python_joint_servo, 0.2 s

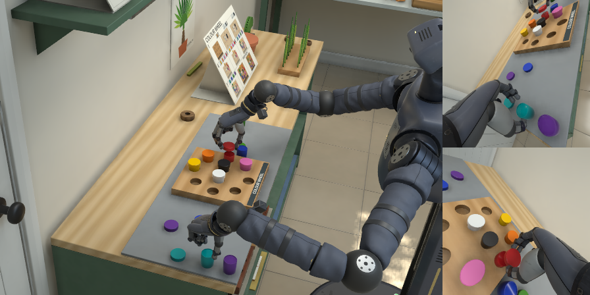R joints 56 20 -49 93 37 -83 30, 615 -57 89, 0 0 -100, 94 34 0, 35, tips 15 19 124, 24 70 125, 6 70 125, -10 42 56, -22 42 51. L joints 34 66 -26 89 89 -68 -33, 540 415 71, 0 0 -100, -76 64 0, 45, tips 15 -17 124, 24 -77 125, 6 -77 125, -10 -40 66, -21 -39 59. Torso joints 630. Base. Camera 277 1460 1111, 19 -81 -55, -96 -27 7
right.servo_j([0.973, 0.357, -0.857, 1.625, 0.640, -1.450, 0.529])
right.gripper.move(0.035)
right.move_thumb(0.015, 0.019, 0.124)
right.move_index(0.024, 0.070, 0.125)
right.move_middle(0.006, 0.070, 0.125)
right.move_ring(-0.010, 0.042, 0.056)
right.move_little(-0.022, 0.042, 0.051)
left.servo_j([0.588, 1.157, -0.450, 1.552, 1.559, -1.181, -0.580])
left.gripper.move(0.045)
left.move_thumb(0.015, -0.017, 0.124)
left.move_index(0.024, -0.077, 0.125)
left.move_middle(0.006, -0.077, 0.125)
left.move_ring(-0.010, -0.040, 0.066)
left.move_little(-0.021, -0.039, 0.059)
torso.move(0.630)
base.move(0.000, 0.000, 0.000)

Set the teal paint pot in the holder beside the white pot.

right.servo_j([0.967, 0.350, -0.864, 1.630, 0.629, -1.451, 0.540])
right.gripper.move(0.020)
right.move_thumb(0.016, 0.046, 0.117)
right.move_index(0.022, 0.056, 0.122)
right.move_middle(0.005, 0.056, 0.120)
right.move_ring(-0.010, 0.042, 0.057)
right.move_little(-0.022, 0.042, 0.052)
left.move_middle(0.006, -0.076, 0.125)
left.move_ring(-0.010, -0.040, 0.065)
